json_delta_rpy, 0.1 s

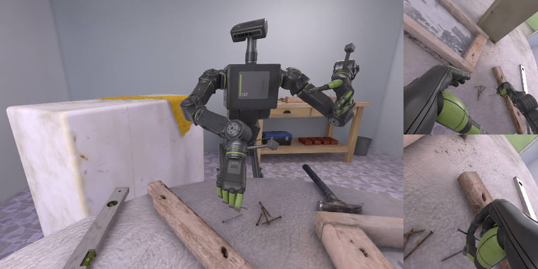R 670 -188 54, 0 0 -100, 95 -31 0, 0, tips 18 39 106, 19 52 108, 7 45 64, -10 42 58, -22 41 52. L 463 146 335, 13 -91 -40, -85 -31 42, 96, tips 15 12 123, 21 -106 124, 4 -106 125, -13 -107 122, -28 -104 102. Camera 1111 -287 395, -96 1 -27, 1 100 -2

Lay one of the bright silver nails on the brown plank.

{"right": {"position": {"x": -4.1, "y": -17.4, "z": 4.5}, "rotation": {"roll": -0.1, "pitch": -0.1, "yaw": -2.9}}}
